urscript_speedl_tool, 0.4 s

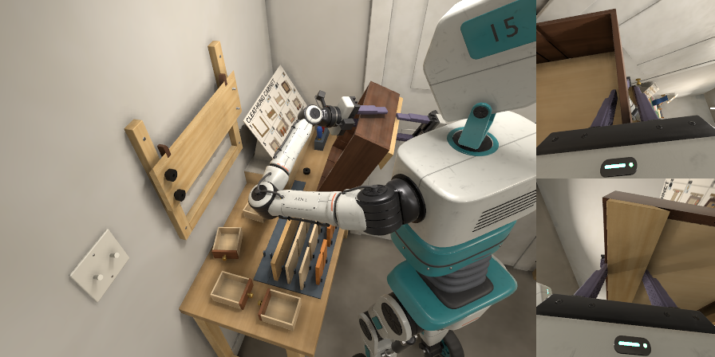R 355 764 977, -93 -34 -11, -36 93 13, 78. L 294 698 950, 91 30 29, 35 -93 -13, 40. Base. Camera 1040, -8 70 71, 99 11 0

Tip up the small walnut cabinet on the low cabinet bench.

speedl(in_tool([0.000, 0.000, 0.000, 0.00, 0.00, 0.00]), a=5) # right
rq_move(120) # right
speedl(in_tool([0.005, 0.000, 0.059, 0.00, -0.60, -0.02]), a=5) # left
rq_move(175) # left
set_base([0.000, 0.000, 0.000])
